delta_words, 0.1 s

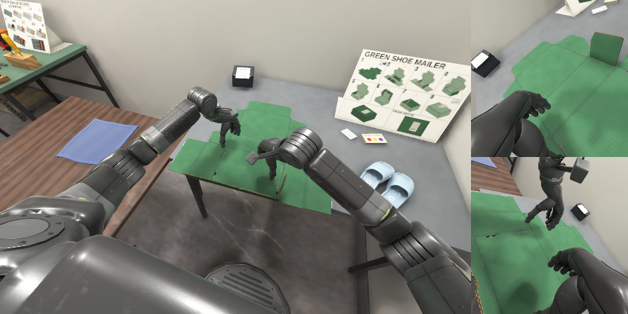R 99 509 361, 1 100 -1, -25 1 97, 80, tips 15 -1 124, 21 94 126, 4 95 125, -12 95 122, -27 92 108. L -25 554 524, 5 97 -22, -55 -16 -82, 84, tips 15 3 124, 21 -96 125, 4 -97 125, -12 -97 122, -27 -96 107. Base. Head 20 51. Camera 624, -1 79 61, 100 1 0

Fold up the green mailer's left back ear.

R left 1 down 3 tipaway 0t500500500i500500500m500500500r500500500l499503498 L left 8 up 5 away 7 tipnear 3 ccw 9 close 1t501500500i500500500m500500500r500500500l500498499 B500500500 E501499
